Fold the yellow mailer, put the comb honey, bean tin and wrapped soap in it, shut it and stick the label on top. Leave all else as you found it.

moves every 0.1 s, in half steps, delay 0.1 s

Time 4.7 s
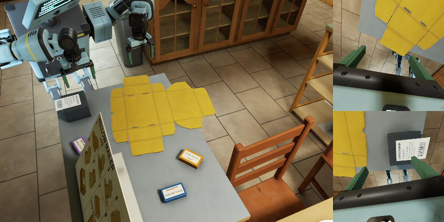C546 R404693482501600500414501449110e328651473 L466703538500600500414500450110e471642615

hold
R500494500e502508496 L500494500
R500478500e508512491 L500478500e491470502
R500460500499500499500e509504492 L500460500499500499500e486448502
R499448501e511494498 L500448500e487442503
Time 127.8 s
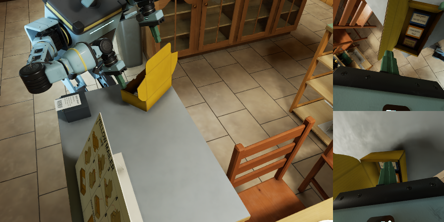C546 R449711494536590477423543547000e374663452 L492662514529594482420534549000e491629598

L518496490500500500500
hold
hold
hold
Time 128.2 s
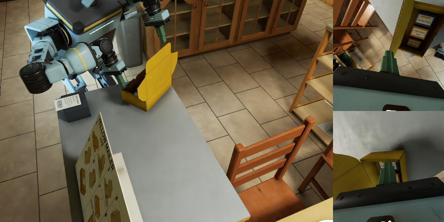C546 R450711494536590478423543547000e374663452 L496661511529594482420534549000e490630595

hold
L500502497
R501500501
hold
hold
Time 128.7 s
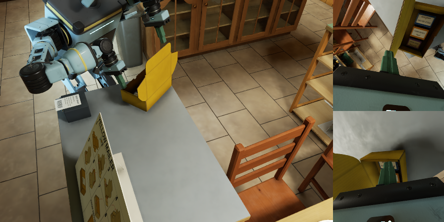C546 R450711494536590478423543547000e374663452 L496661511529594482420534549000e490630595

hold
R501512499 L501510499
R501526499500502500500 L502518496
R501530499 L500520497
R500524500 L496518501500502500500
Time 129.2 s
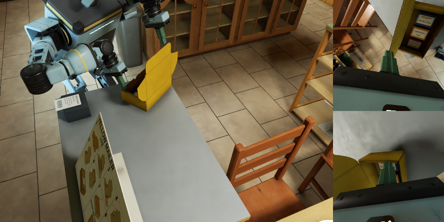C546 R450713494536590477423543547000e375664452 L496663511529594482420534549000e490631595

R499516501 L490516506e506500510
L482516510e506496513
L474516515
L466522519
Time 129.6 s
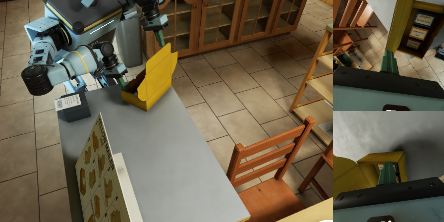C546 R450715494537590477424544547000e375665452 L494666512529594481420535550000e492632596

L456536526
L451540530
L459544526
L472550517e509510508
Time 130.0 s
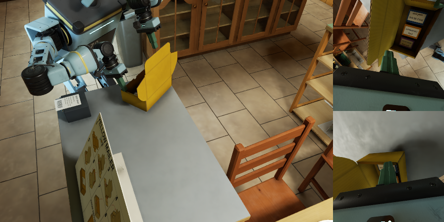C546 R450715494537590477424544547000e375665452 L486672517529594482420534550000e495633600

L487556506e508512503
L497554500
L506542495
L509524495
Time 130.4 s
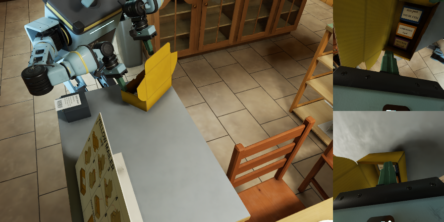C546 R450715494537590477424544547000e375665452 L481684520529594482420534550000e497636601

L500478500
R497508497 L490434506
R491480484 L488410505
R486450467 L501412507e481460512
